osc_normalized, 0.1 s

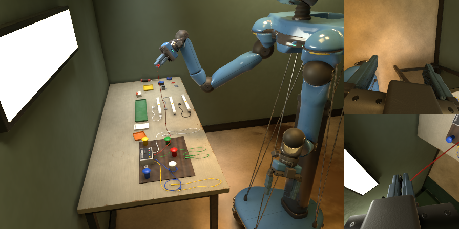R 666 -250 1307, 75 46 -48, -54 -1 -84, 7. L 339 431 938, 31 26 -91, 93 -27 24, 94. Base. Camera 856 1098 1706, -16 -87 -46, -97 22 -7

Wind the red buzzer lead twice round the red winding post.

[0.109, -0.081, 0.047, -0.022, 0.013, 0.022, 1.00, 0.000, 0.000, 0.000, 0.000, 0.000, 0.000, -1.00, 0.000, 0.000, 0.000]
